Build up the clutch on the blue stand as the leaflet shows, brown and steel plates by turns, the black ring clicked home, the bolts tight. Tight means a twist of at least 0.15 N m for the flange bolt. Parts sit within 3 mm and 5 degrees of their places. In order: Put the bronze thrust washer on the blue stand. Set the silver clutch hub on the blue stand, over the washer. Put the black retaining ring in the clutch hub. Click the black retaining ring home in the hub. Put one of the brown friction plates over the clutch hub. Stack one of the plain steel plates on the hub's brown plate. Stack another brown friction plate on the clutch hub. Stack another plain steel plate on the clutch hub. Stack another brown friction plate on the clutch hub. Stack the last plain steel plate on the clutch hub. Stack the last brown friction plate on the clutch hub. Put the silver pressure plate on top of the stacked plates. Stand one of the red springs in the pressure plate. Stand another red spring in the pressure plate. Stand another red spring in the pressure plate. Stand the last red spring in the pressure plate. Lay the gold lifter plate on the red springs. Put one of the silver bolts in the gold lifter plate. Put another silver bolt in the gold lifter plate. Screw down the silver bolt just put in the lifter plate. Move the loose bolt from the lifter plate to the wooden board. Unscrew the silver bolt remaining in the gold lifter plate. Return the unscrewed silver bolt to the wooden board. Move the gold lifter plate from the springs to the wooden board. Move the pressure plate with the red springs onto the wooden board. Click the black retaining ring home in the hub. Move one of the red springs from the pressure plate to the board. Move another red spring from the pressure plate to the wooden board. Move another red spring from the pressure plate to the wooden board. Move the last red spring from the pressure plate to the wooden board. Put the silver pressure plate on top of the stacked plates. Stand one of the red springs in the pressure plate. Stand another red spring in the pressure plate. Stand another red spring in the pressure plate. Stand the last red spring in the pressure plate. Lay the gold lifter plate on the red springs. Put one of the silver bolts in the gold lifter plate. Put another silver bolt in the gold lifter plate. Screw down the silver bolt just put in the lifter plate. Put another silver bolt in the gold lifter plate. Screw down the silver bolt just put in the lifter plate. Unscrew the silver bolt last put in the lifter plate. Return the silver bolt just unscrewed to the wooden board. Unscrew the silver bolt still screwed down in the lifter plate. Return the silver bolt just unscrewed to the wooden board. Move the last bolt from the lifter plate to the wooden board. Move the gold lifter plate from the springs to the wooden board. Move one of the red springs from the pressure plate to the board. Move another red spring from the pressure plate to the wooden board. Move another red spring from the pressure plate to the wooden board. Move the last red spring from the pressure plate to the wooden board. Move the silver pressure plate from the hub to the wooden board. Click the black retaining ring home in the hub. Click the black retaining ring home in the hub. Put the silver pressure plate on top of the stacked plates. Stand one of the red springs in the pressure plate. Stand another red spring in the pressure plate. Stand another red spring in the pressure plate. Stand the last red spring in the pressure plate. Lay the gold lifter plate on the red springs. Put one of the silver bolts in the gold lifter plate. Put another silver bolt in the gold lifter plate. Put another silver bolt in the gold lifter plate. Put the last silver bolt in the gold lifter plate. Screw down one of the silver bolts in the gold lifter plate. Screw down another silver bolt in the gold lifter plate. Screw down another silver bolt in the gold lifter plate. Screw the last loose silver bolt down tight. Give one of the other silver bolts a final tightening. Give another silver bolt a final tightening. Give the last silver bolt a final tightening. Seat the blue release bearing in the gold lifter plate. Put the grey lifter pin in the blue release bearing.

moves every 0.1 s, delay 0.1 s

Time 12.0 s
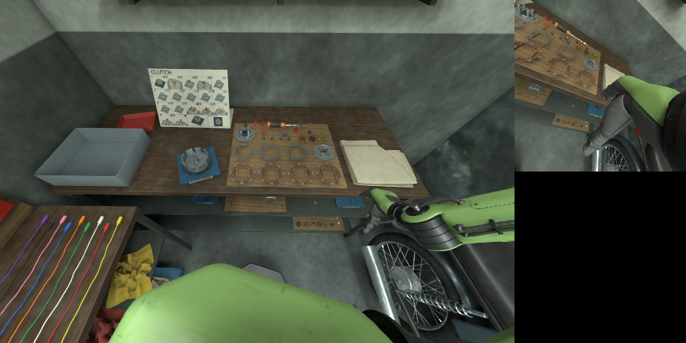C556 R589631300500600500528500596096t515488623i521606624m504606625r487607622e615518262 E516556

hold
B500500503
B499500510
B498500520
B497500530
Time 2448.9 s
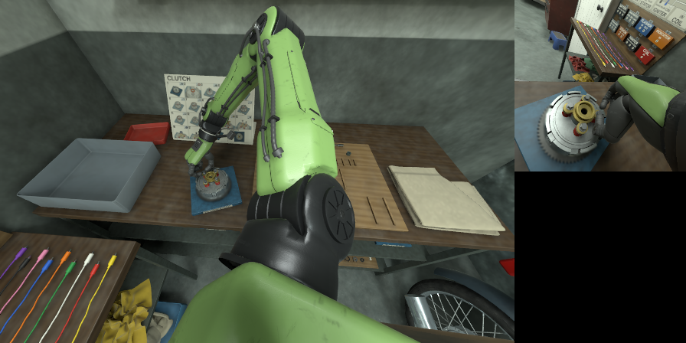C552 R453630348500600493428495431005t517533606i518562608m506543574r490540566e512529353 E434552

R500500499504483500500
R500500499504484500500
R499500499503483500500
R500500499502483500500
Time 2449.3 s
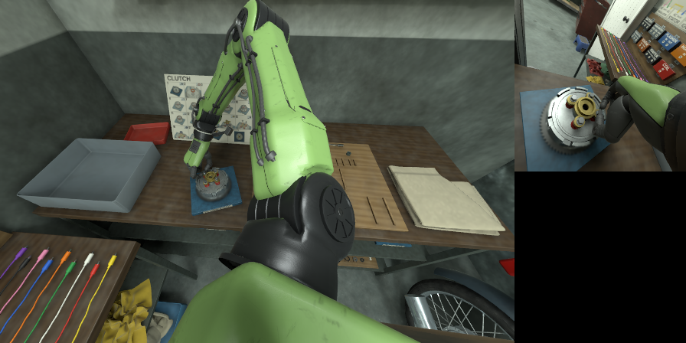C552 R453630348500600500448500415005t517533606i518562608m506543574r490540566e504526351 E434552

R500500499502483499500
R500500499501483499500
R500500499500483500500
R500499499499483500500
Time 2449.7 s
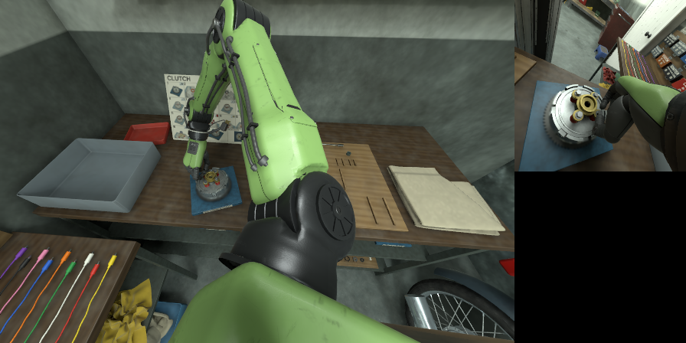C552 R453630347500600503472502404005t517533606i518562608m506543574r490540566e495525349 E434552

R500500500499484499500
R500500500498484499500
R500500499497484500500
R500500499498490500500
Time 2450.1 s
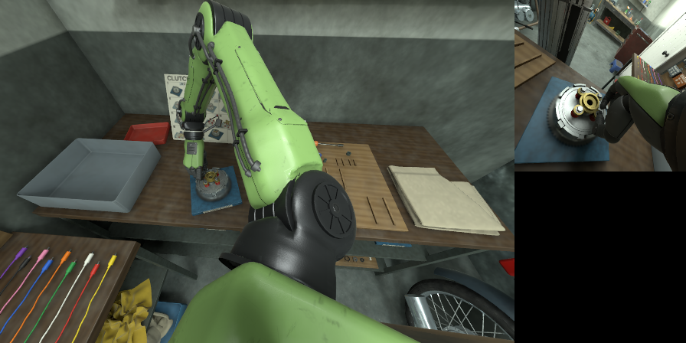C552 R453630347500600500497501400005t517533606i518562608m506543574r490540566e487526347 E434552

hold
hold
Rt500504500i500495499
hold
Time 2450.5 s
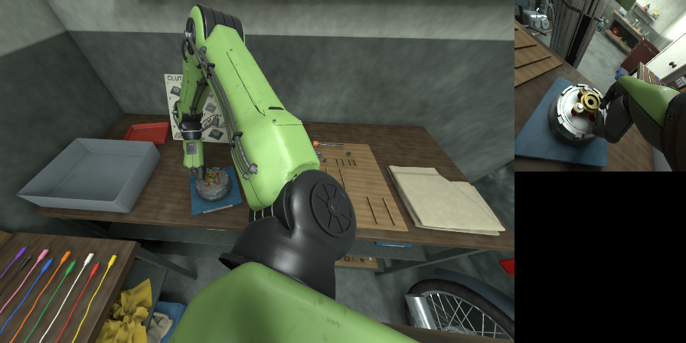C552 R453630347500600499506499400005t517533606i518562608m506543574r490540566e484527346 E434552

Rt500504500i500495500
Ri500495500
Rt500497500i501495500
Rt500498499i500499499
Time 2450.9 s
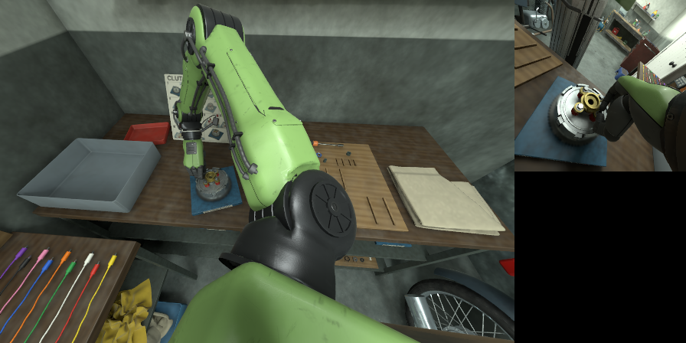C552 R453630347500600499505499400000t518536606i518557608m506543574r490540566e484527346 E434552

R500500500t501502498i501497497m500500499r500500499
Rt501506497i501495496m500500497r500500497
Rt500507497i501493496
Ri501492496m500500497r500500497
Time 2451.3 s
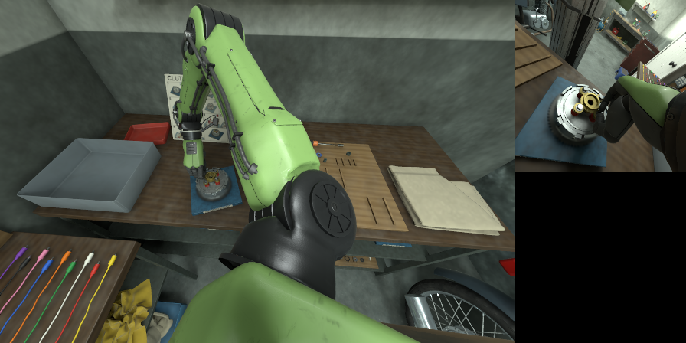C552 R453630347500600499505499400000t518535606i519556608m506544573r490540565e484527346 E434552

Rm500500497r500500497
Rt501507497m500500497
R500500500500501500500m500500497r500500497
R500500501502507500500m500500497r500501497
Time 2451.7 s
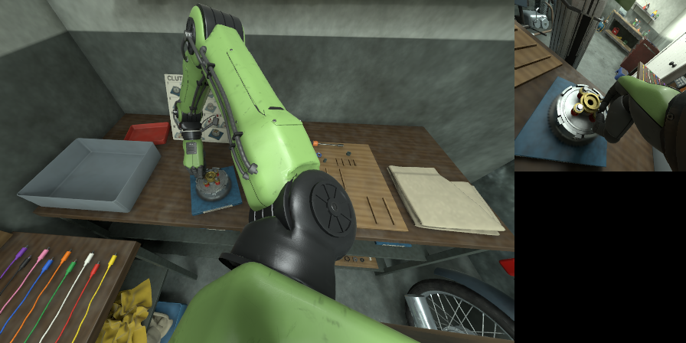C552 R453630347500600499505499400000t518535606i519556608m506544569r490540561e484527346 E434552

R500500501503513500500
R500500501502516500500m500500497r500501498
R500500501502517501500
R500501501501517501500
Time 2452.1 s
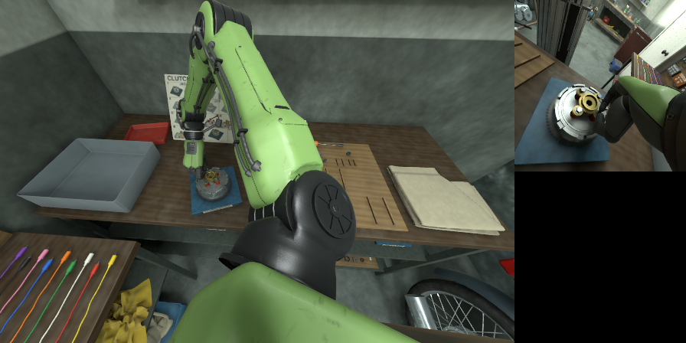C552 R453630347501600502489502401000t518535606i519556608m507544566r490541558e489526347 E434552

R500500501500517500500t500507496m500501498r500501499
R500500501500517500500
R500500501499517501500
R500500501498517501500
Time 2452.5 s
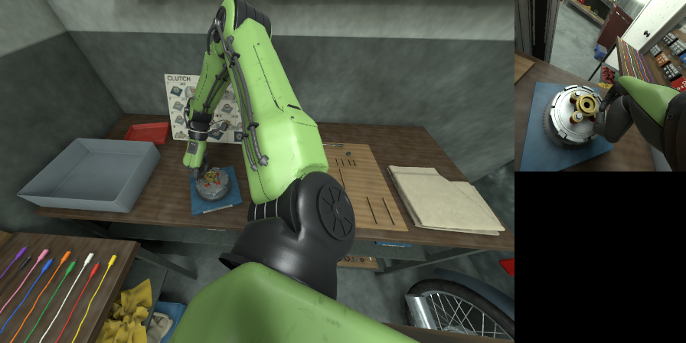C552 R453630347501600502464502407000t518535606i519556608m507545563r490542556e497525350 E434552

R500500501498516500500
R500500501497516500500
R500500501496517500500
R500500501496517500500
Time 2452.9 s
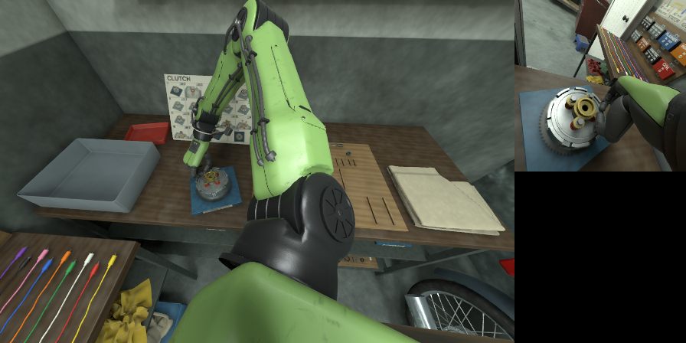C552 R453630348500600499442499418000t518535606i519556608m507545563r490543556e506527352 E434552

R500500501495516499500
R500500501494516499500
R500500501494515499500t500505497i501494496
R500500501496509499500t500502499i500498499
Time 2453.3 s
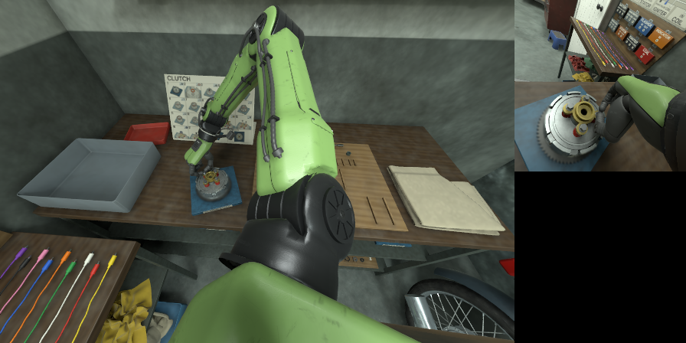C552 R453630348500600491424494436000t518536606i519556608m507545563r490543556e514530353 E434552

R500500500499503500500t500499500i500501500
Rt500497500i500502500
R500500500t500495502i499504500
Rt500497500i499505500m500499503r500499502
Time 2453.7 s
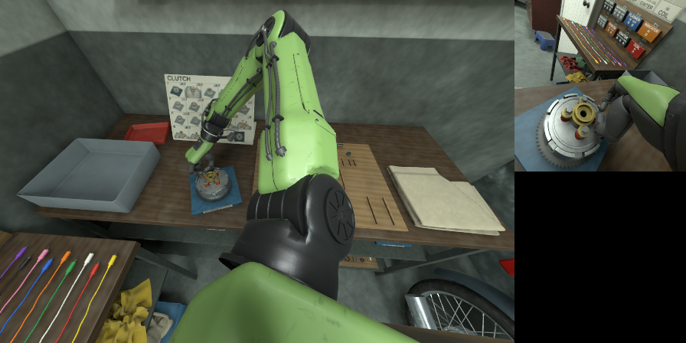C552 R453630348500599488419493442001t518535606i519557608m507545563r490543556e516531353 E434552

Rt500499500m500500506r500499505
Rm500500506r500499505
Rt500501500m500500506r500499506
Rm500500502r500499505
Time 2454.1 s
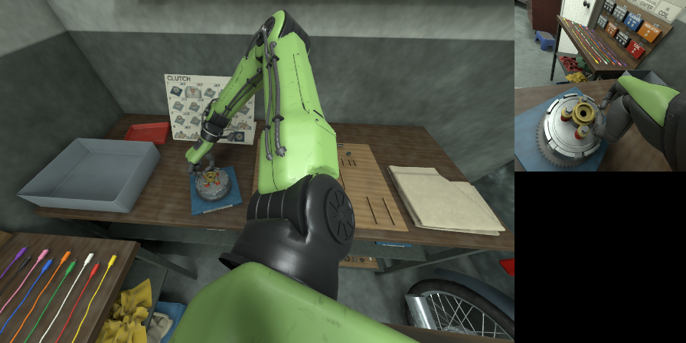C552 R453630348500599488419493442006t518532606i518561608m507544568r490541560e516531353 E434552

Rm500500502r500499504
Rm500500502
hold
R500500500501499500500m500500502
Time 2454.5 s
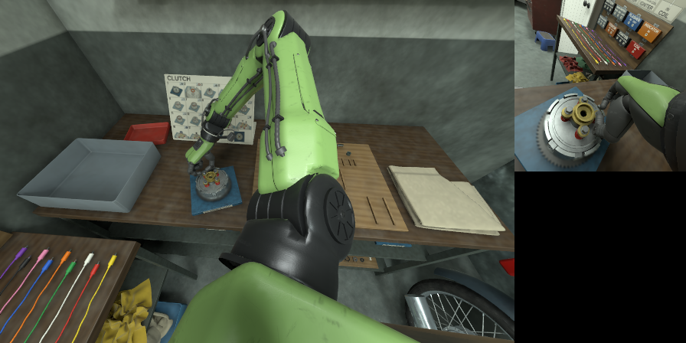C552 R453630348500599488419493442005t518533606i518562608m507544572r490540566e516531353 E434552

R500500499503493500500m500500502
R500500499505487501500
R500500499506484501500
R500500498505484501500
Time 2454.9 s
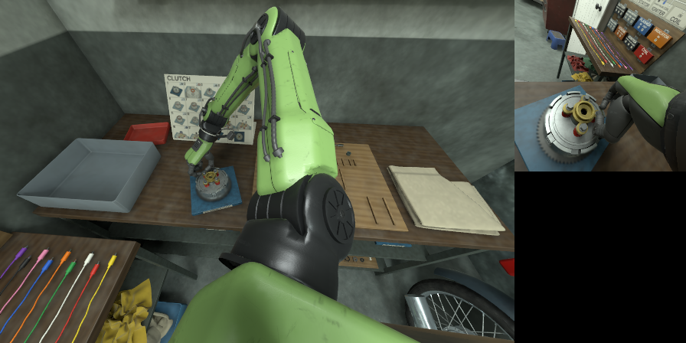C552 R453630348500600493427495432005t518533606i518562608m507544574r490540566e513530353 E434552

R500499499504484501500
R500499499504484500500
R500500499503483500500
R500500499503483500500
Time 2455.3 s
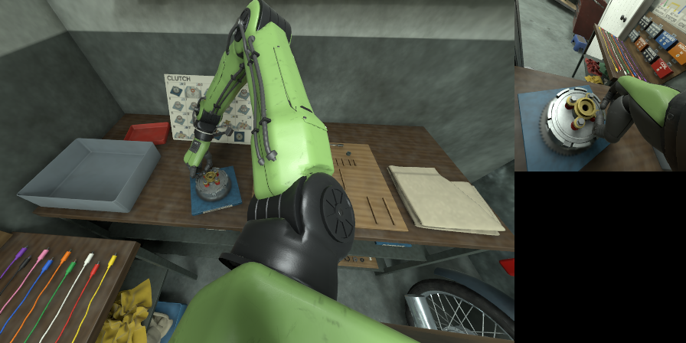C552 R453630348500600499446499416005t518533606i518562608m507544574r490540566e506527352 E434552

R500500499502484500500
R500500499501484499500
R500500499501483499500
R500500499500483500500
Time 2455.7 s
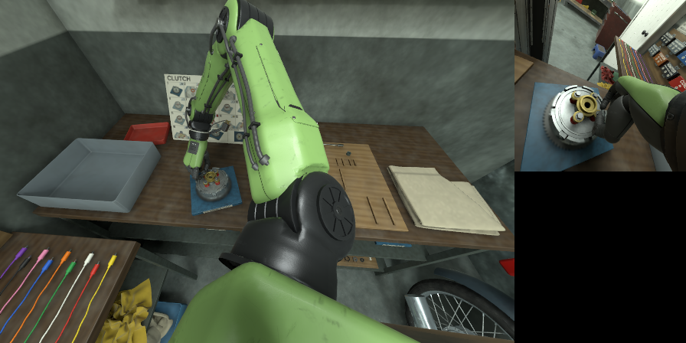C552 R453630347500600502469502405005t518533606i518562608m507544574r490540566e497525350 E434552

R500500499499484500500
R501500500499484500500
R500500500498483500500
R500500499498484499500
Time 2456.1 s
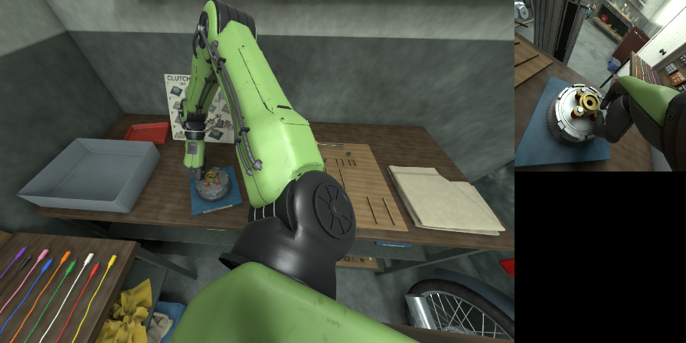C552 R453630347499600500493500400005t518533606i518562608m507544574r490540566e489526347 E434552

R500500499498491499500
hold
R501500500500500500500
Rt500504500i501495500
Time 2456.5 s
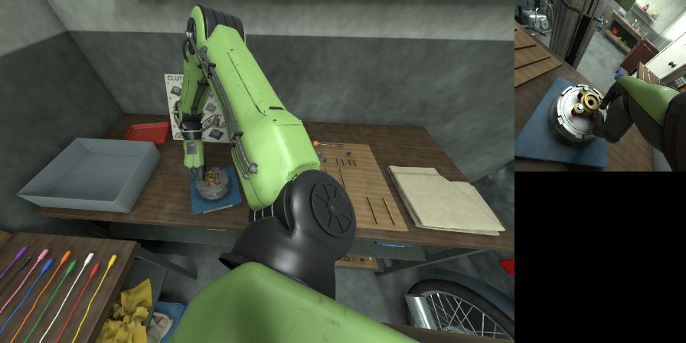C552 R453630347500600498505498400005t518533606i518562608m507544574r490540566e484527346 E434552

hold
Rt500504500i501494499
Rt500497500i501494499
Rt500497500
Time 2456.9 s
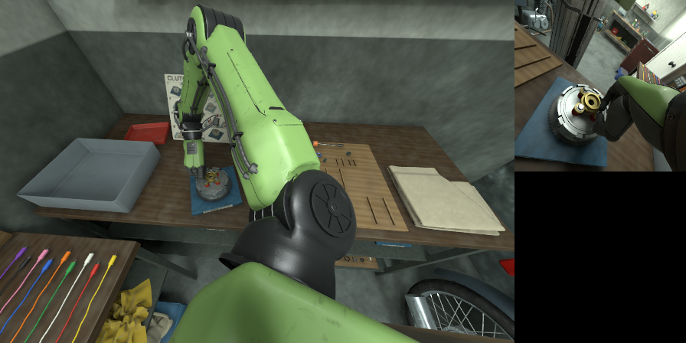C552 R453630347500600498505498400000t518536606i519557608m507544574r490540566e484527346 E434552

Rt500500499i500498499
Rt500505498i500496497m500500497r500500498
R500500501t501508496i501494495r500500497
Rm500500497
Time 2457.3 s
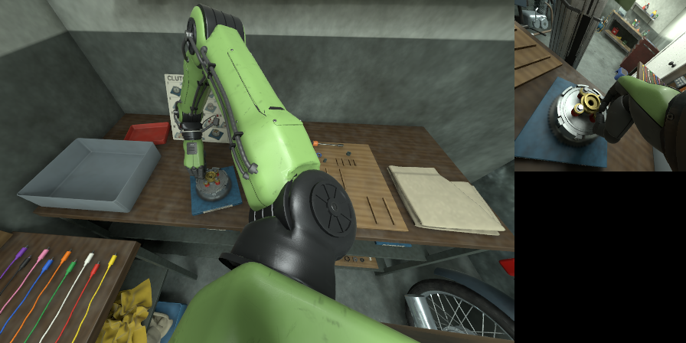C552 R453630347500600498505498400000t518535606i519556608m507544573r490540565e484527346 E434552

Rt501508496i502491495m500500497r500500497
Rm500500497r500500497
Rt500507497m500500497
R500500500500501500500m500500497r500500497
